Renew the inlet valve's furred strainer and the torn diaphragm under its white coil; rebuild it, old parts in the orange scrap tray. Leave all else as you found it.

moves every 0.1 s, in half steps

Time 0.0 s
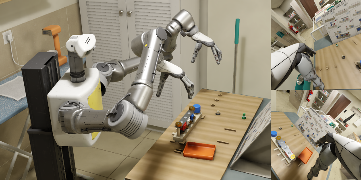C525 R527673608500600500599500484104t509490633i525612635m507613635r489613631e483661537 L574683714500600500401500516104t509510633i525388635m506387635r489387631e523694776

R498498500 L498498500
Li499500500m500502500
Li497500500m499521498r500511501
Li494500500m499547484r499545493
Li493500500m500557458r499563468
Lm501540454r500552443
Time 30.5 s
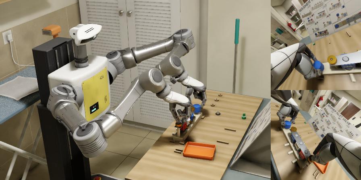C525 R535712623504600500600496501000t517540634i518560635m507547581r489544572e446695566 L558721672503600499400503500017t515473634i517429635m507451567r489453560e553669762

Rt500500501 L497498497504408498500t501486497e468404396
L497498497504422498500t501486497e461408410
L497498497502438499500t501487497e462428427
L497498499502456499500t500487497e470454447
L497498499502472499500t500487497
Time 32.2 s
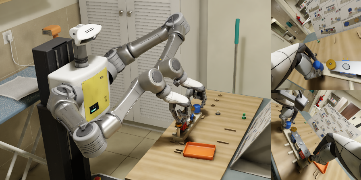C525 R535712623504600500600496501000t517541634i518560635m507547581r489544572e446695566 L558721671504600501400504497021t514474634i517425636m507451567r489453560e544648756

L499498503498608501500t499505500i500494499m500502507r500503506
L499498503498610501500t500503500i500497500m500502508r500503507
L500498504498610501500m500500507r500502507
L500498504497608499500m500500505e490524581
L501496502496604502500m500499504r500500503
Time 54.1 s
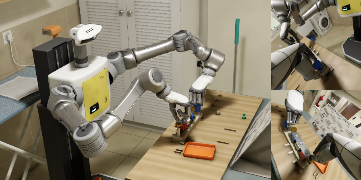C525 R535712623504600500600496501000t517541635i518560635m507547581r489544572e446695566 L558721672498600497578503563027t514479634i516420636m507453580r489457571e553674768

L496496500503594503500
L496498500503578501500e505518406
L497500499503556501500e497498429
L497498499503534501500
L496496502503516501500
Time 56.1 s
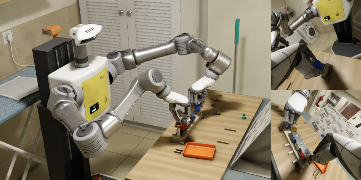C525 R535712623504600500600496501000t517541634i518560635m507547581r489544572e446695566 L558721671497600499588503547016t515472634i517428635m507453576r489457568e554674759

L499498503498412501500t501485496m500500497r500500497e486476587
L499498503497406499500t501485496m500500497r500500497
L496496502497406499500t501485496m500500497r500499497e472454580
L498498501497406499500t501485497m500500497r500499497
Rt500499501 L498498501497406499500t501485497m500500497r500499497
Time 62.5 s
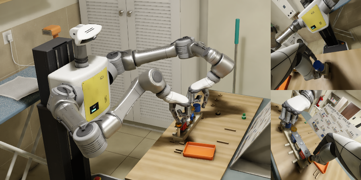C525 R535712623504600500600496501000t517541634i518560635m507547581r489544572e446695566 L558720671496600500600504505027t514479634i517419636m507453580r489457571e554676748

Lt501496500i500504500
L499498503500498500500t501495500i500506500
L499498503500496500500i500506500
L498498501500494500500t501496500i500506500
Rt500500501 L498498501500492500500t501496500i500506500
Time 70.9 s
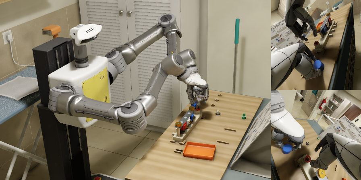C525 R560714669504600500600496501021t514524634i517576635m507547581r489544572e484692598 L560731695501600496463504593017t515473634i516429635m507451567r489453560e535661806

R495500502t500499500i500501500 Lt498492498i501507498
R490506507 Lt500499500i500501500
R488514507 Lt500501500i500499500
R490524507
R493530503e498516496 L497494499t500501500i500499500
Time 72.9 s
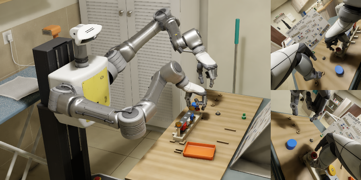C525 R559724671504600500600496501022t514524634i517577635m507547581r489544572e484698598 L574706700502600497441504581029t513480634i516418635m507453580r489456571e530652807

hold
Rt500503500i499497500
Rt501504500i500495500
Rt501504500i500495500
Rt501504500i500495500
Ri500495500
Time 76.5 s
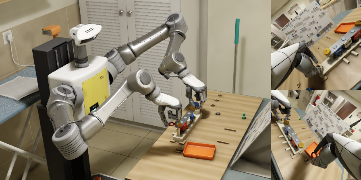C525 R523706604504600501600496497011t515530634i517568636m507547574r489545566e429692560 L558721671506600495420508560006t516466634i517433635m507453580r489456571e544652776

R446502401
R450500411
R459498426
R470496447
R483494470 L499498503
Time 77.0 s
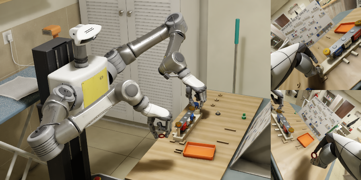C525 R512706585505600500600495496011t515530634i517568636m507547574r489545566e408690557 L558721671507600495420508560006t516466634i517433635m507453580r489456571e544652777

hold
R497498499
hold
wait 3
R500498504 L500498504
hold
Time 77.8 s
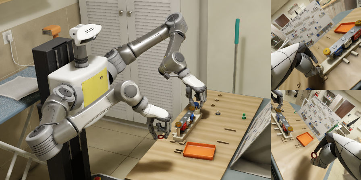C525 R512706584504600500600496496011t515530634i517568636m507547574r489545566e407690557 L558721671507600495420508560006t516466634i517433635m507453580r489456571e544652777

hold
hold
Lt501497500i500501500
L499500503t501495500i500503500
hold
Lt501496500i500503500
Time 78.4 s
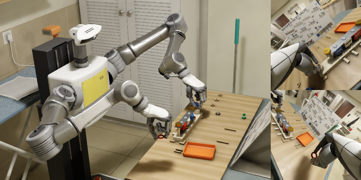C525 R512706584504600500600496496011t515530634i517568636m507547574r489545566e407690557 L558721671507600495420508560000t517461634i517436635m507453580r489456571e544653777

R499496503 Lt501497500i500503500
Lt500497500i500503500
Lt500497500i500503500
Lt500497500i500503500
Lt500496500i500504500
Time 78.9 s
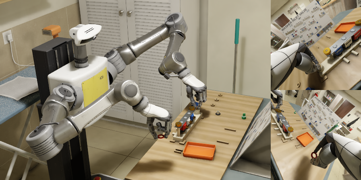C525 R512705584504600500600496496011t515530634i517568636m507547574r489545566e407690557 L558721671506600495420508560000t517457634i517440635m507453580r489456571e544653777

Lt500501500i500503500
Lt500497499i500503499m500500499r500500499
Lt501492497i501507497m500500497r500500497
Lt501490496m500500496
Lt501490497i501507498r500500497
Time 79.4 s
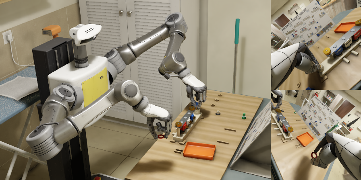C525 R512706584504600500600496496011t515530634i517568636m507547574r489545566e407690557 L558721672506600495420508560000t517456634i518441635m507453577r489456569e544653777

Lt501491498m500500497r500500497
Lt500492498m500500497r500500497
Lt500492497m500500497r500500497
Lt500492497m500500497r500499497
hold
Lt500492497m500500497r500499497
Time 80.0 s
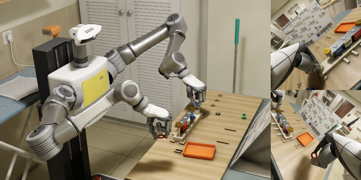C525 R512706584504600500600496496011t515530634i517568636m507547574r489545566e407690557 L558721671506600495420508560000t517456634i518441636m507453572r489455563e544653777

hold
L498494501t500492497i501507497m500500497r500499498
L498482501
L499466503t500492497m500499498r500499499
L499452503
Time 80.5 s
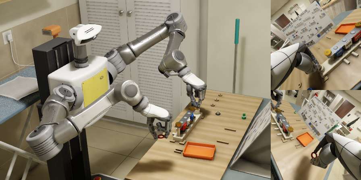C525 R512706584504600500600496496011t515530634i517568636m507547574r489545566e407690557 L558719671506600495420508560000t517456634i518442635m507452569r489454561e543651777

L498446495
L496446476e488468477
L492450451500506500500e492468456
R498500501 L487452429500512500500e497472438
L484458418500514500500e501480428
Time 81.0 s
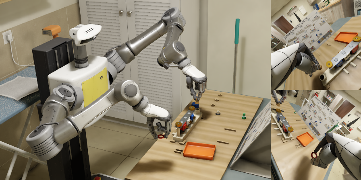C525 R512706584504600500600496496011t515530634i517568636m507547574r489545566e407690557 L557705662506600495423508563000t517456634i518442635m507451568r489454560e541643770

L482466410500516500500e502488420
L483476407499518498500e503494416
L483486405497518499500e503500416
L483496405497518499500e502508414
L483508407497518499500e502518414
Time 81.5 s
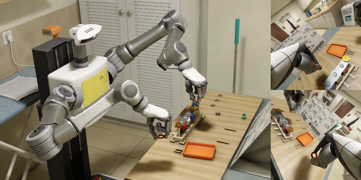C525 R512706584504600500600496496011t515530634i517568636m507547574r489545566e407690557 L553700640505600495432507573000t517456634i518442635m507451568r489454560e540641749

L485518406497518499500e502524414
L485528411497518499500
L485540415497516499500
L485552421497516499500
L488558429497516499500
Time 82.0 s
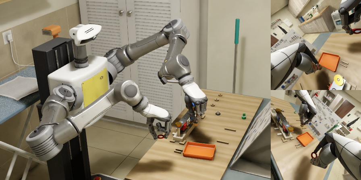C525 R512706584504600500600496496011t515530634i517568636m507547574r489545566e407690557 L549707616504600494444507582000t517456634i518442635m507451568r489454560e540649728

L491564439497514499500e502550440
L491558454497508499500
L493544470497504499500
L496528486
L500512496
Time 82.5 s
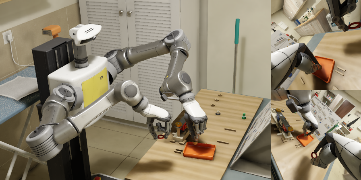C525 R512706584504600500600496496011t515530634i517568636m507547574r489545566e407690557 L547722603504600494451508587000t517456634i518442635m507451568r489454560e540658717

hold
hold
hold
L501508506
L502518510
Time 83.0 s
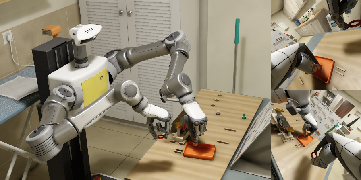C525 R512706584504600500600496496011t515530634i517568636m507547574r489545566e407690557 L547723603504600493451508587000t517456634i518442635m507451568r489454560e541659717

L502526510
L501526506
L497522503
L496516502
hold
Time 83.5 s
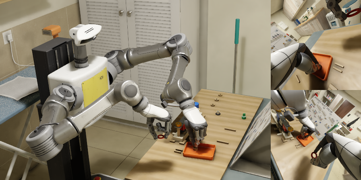C525 R512706584504600500600496496011t515530634i517568636m507547574r489545566e407690557 L547729603504600493451508587000t517456634i518442635m507451568r489454560e542663717

L499500503
hold
hold
Lt500496499i500504499
Lt500499500i500501500
Lt500501500i500499500
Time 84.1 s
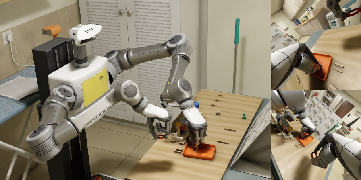C525 R512706584504600500600496496011t515530634i517568636m507547574r489545566e407690557 L547729603504600493451508587000t517457634i518441635m507452568r489454560e543663717

hold
Lt500501500i500499500
Li500499500
Lt499505500i499494500m500500501r500500501
Lt499506500i499494500m500499504r500502505
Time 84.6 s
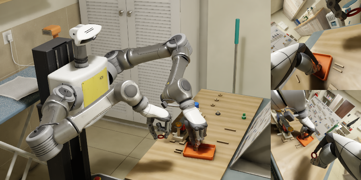C525 R512706584504600500600496496011t515530634i517568636m507547574r489545566e407690557 L547729603504600493451508587000t517461634i517437635m507451569r489454561e543663717

Lm500500505r500501506
Lt500503500m500503506r500501506
Li500499500m500502507r500501506
Lt500501500
Lm500499504
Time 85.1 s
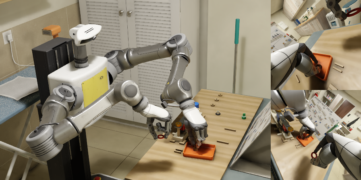C525 R512706584504600500600496496011t515530634i517568636m507547574r489545566e407690557 L547729603504600493451508587005t516465634i517433635m507453578r489456570e543663717

Lr500500501
R501498506 L499492503
R502498510 L499482503m500500501
R509496520 L502472504e493484499
R515496535 L503464507e493478503
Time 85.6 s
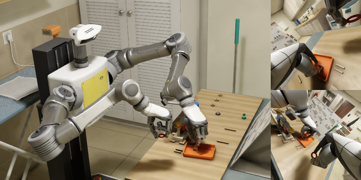C525 R513706587504600500600496496011t515530634i517568636m507547574r489545566e409690557 L548726603504600493451508587006t516465634i517433635m507453580r489456571e542661717

R527498556 L517466519500502500500e500482515
R537498575500500500500 L536472537500504500500e510490533
R547498593 L554482553501508502500e518498551
R553498601 L565488563500512500500e522502560
R555498605 L570490565498516501500
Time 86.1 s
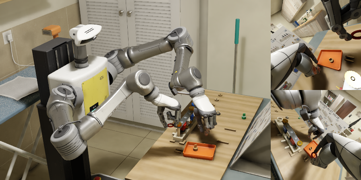C525 R525706607504600500600496496011t515530634i517568636m507547574r489545566e428692560 L559721614504600493457508590006t516465634i517433635m507453580r489456571e545658728

R552498604 L570494565500518500500
R552498604 L573496566500518500500
R552498604e598494544 L571498567500518500500
R551498602 L571498567500518500500
R545498594 L571498567500518500500
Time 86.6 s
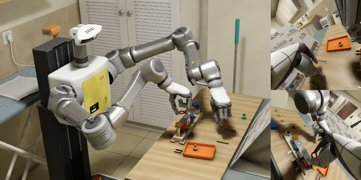C525 R538706633504600500600496496011t515530634i517568636m507547574r489545566e454690571 L578720631502600492473508596006t516465634i517433635m507453580r489456571e550662744

R535498576 L571500567500518500500
R525498552 L570500565500518500500e513532529
R513498529 L569502564502518499500
L569500564502518499500
R499498503 L570500565502518499500
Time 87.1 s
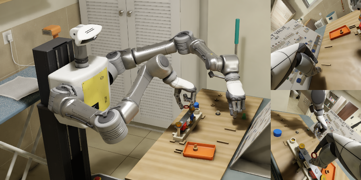C525 R543706643504600500600496496011t515530634i517568636m507547574r489545566e465689578 L597721647501600491488509599006t516465634i517433635m507453580r489456571e553670754

L570498565502516499500
L567498563500514500500e508528492
L562498558500512500500
L552498549502508499500
L538498536
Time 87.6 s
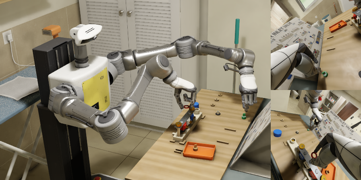C525 R543706643504600500600496496011t515530634i517568636m507547574r489545566e465689578 L613721662500600491499509600006t516465634i517433635m507453580r489456571e555677754

L520498520
L506496508
hold
L497496499500500500500
L497498499
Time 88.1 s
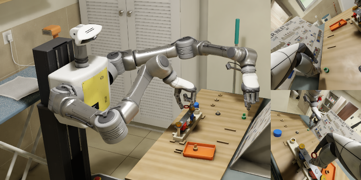C525 R543706643504600500600496496011t515530634i517568636m507547574r489545566e465689578 L615721664500600492499508600006t516465634i517433635m507453580r489456571e555677754

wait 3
R497498497 L496496500
hold
hold
L496498500
hold
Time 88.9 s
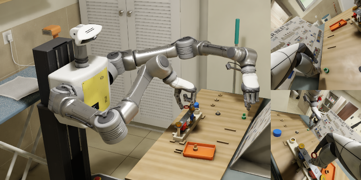C525 R543706643504600500600496496011t515530634i517568636m507547574r489545566e465689578 L615721663500600492499508600006t516465634i517433635m507453580r489456571e555677754

hold
L493504503
L487510506500498500500
L484518507500496500500
L484524509499494498500
L487528506
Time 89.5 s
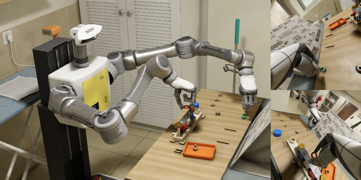C525 R543706643504600500600496496011t515530634i517568636m507547574r489545566e465689578 L613724665500600492496508600006t516465634i517433635m507453580r489456571e555678758

L493530503e503512501
L497524499
L497516499
hold
L496500502
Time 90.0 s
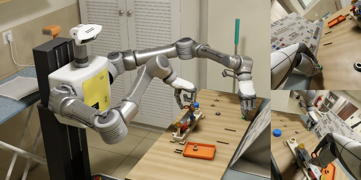C525 R543706643504600500600496496011t515530634i517568636m507547574r489545566e465689578 L612730665500600492496508600006t516465634i517433635m507453580r489456571e555680760

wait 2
Lt500497500i500503500
L498500501t501495500i500504500
Li500505500
Lt501496500i501505500
Lt501496500i501505500
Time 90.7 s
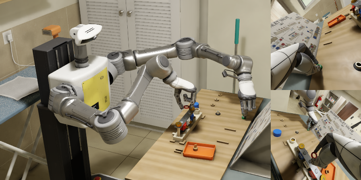C525 R543706643504600500600496496011t515530634i517568636m507547574r489545566e465689578 L612730665500600492496508600000t517460634i517439636m507453580r489456571e555680760

Li501505500
Lt500496500i500505500
Lt500499499i500502499
Lt501494498i501506497m500500498r500500499
Lt501491497i502508496m500500496r500500497
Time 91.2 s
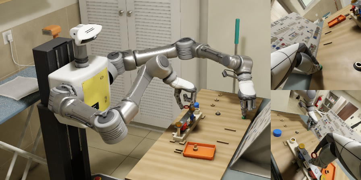C525 R543706643504600500600496496011t515530634i517568636m507547574r489545566e465689578 L612730665500600492496508600000t517459635i518444636m507453580r489456571e555680760

Lt501489496i501505497
Lt501490497m500500497r500500497
Lt501493497i501507497m500500497r500500497
Lt500494498m500500497r500500497
Lt500494498m500500497r500500497
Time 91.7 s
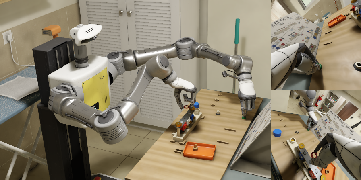C525 R543706643504600500600496496011t515530634i517568636m507547574r489545566e465689578 L612730665500600492496508600000t517457633i518442635m507453574r489456566e555680760

Lt500494498m500500497r500499497
hold
Lt500494498m500500497r500499497
hold
L494494501
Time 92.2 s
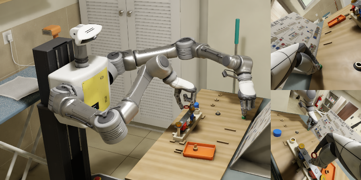C525 R543706643504600500600496496011t515530634i517568636m507547574r489545566e465689578 L612730665500600492496508600000t517457634i518442635m507453570r489455562e555680760

L483488501500498500500t500494498m500499498r500498499
L470480502500494500500
L457474506500488500500
L449470507500482500500
L442470508500476500500e483450542
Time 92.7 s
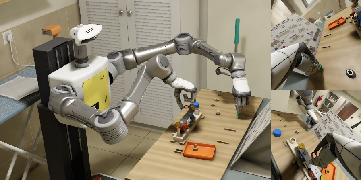C525 R543706643504600500600496496011t515530634i517568636m507547574r489545566e465689578 L606727666501600492490508599000t517457634i518442635m507452568r489453560e554675768

L440470507500472500500e481446537
L437470506500470500500
L437472506501470502500
L438472508499470503500
L438474508500470500500
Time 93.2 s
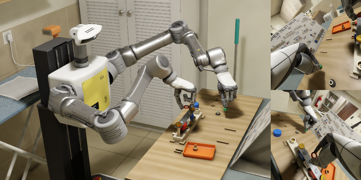C525 R543706643504600500600496496011t515530634i517568636m507547574r489545566e465689578 L590719668503600493463508592000t517457634i518442635m507452568r489453560e548662778

L436474508500472500500
L435476507500470500500
L437478506501470502500
L437480506501470502500e490478502
L435480507501470502500e490478498
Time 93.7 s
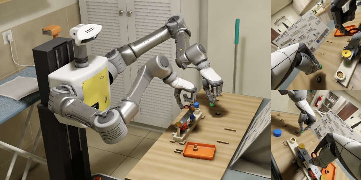C525 R543706643504600500600496496011t515530634i517568636m507547574r489545566e465689578 L574713670505600494439508579000t517457634i518442635m507452568r489453560e544656782

L433484507500472500500t500494498i501508497e492480492
L435488507500476500500t500494498
L441498506501482502500t500494498
L454512505501490502500t500494498
L470524502503496501500t500493498
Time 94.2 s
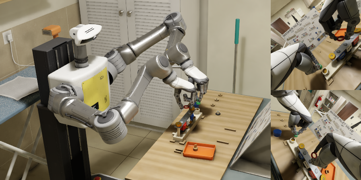C525 R543706643504600500600496496011t515530634i517568636m507547574r489545566e465689578 L560711671506600494426508567000t517457634i518442635m507452568r489453560e543653781

L487530501t500493498
L496524500t500493498
Lt500494498
Lt500494498
Lt500494498
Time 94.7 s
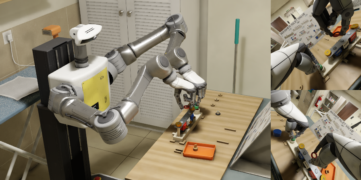C525 R543706643504600500600496496011t515530634i517568636m507547574r489545566e465689578 L558717672505600495425507566000t517457634i518442635m507452568r489453560e544655780

Lt500493498
L501498502500498500500t500493498
L505498502t500493498
L505498502t499494498
Lt499494498
Lt499494498
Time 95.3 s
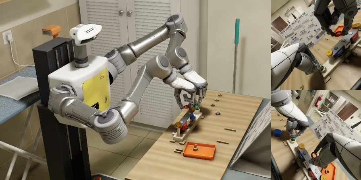C525 R543706643504600500600496496011t515530634i517568636m507547574r489545566e465689578 L559717672505600495425507565000t517457634i518442635m507452568r489453560e544655780

Lt499493498
Lt499493498
L496500500t499493498
L494502501t499493498
L494504501t499494498
L496504500t499493498
L497506499t499493498
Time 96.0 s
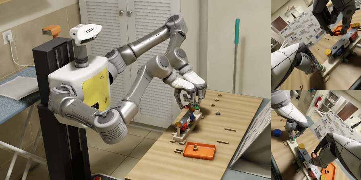C525 R543706643504600500600496496011t515530634i517568636m507547574r489545566e465689578 L558718672505600495425507565000t517457634i518442635m507452568r489453560e545655780

L498506501t499493498
L496506502t499493497
Lt499493497
Lt499494498
Lt499494498
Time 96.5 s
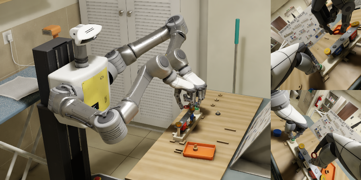C525 R543706643504600500600496496011t515530634i517568636m507547574r489545566e465689578 L558719672505600495425507565000t517457634i518442635m507452568r489453560e545656780

Lt499493498
L498502501t499493498
L498506501t499493498
L497510499t499493498
L497510499t499493498
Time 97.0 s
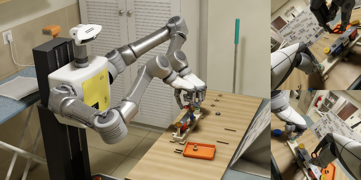C525 R543706643504600500600496496011t515530634i517568636m507547574r489545566e465689578 L558721672505600495425507565000t517457634i518442635m507452568r489453560e545657780

L497506499t499493498
L498502501t499493498
Lt499493498
Lt499493497
Lt499493497
Lt500497499i501504499
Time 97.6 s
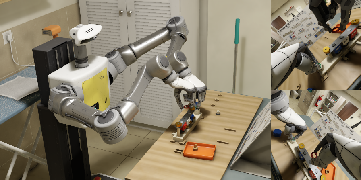C525 R543706643504600500600496496011t515530634i517568636m507547574r489545566e465689578 L558722672505600495425507565000t517457634i518442635m507452568r489453560e546658780

Lt500500501i500499500
hold
Lt500501500
Li500499500
Lt500502500
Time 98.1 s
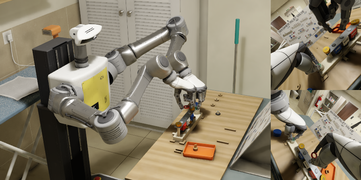C525 R543706643504600500600496496011t515530634i517568636m507547574r489545566e465689578 L558722672505600495425507565000t517459634i518441635m507452568r489453560e546658780

Lt499505500i499495500m500500501
Lt499508500i499491500m500500502r500502505
Lt498511500i498488500m500501507
Lt498511500i499488500m500501505r500501506
Lt498511500i499489500m499501507r500501506
